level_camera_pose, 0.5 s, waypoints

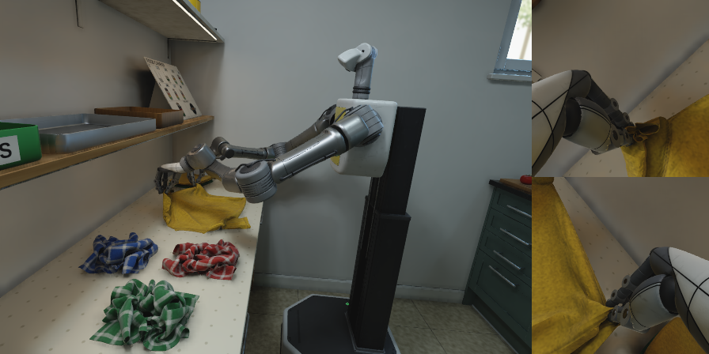R -331 444 1431, -12 99 -2, -92 -12 -37, 0, tips 17 42 135, 26 54 136, 5 52 136, -11 52 131. L -384 390 1139, -31 95 1, 92 30 -24, 0, tips 17 -41 135, 26 -55 136, 9 -57 136, -11 -52 132. Base. Camera 1313, 2 26 97, 100 -7 0
R417611608488599498408488463000t500500500i500500500m500500500r500500500 L404598535469595501592530476000t500500500i500500500m500500500r500500500 B500500500

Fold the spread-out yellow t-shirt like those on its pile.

R423609608490599499407490466000t506541479i492477488m500487493r500501500 L416591531463593501590536474000t506457477i493524489m497514493r500499500
